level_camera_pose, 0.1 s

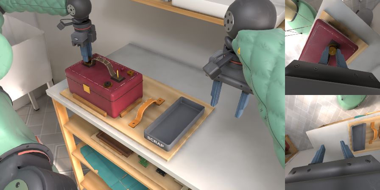R 192 396 451, 0 100 0, -77 0 64, 50. L -231 536 923, 0 100 0, 32 0 95, 23. Camera 708, -1 63 78, 100 1 0
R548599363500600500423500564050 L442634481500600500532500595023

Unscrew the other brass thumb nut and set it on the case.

L442634481500600500483500599000
